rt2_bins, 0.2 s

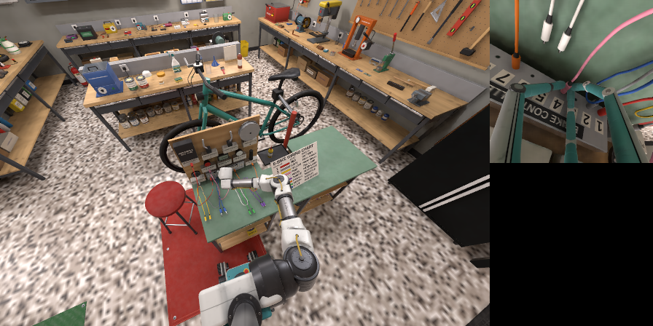R 734 -55 43, 50 7 -86, -15 99 0, 5, tips 0 -19 198, 4 1 200, -3 0 199. Base. Camera 11 -29 1167, 57 -17 -80, -30 -95 -1

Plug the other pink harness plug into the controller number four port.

0 128 128 128 128 128 128 210 128 128 128 128 128 128 128 128 128 128 128 128
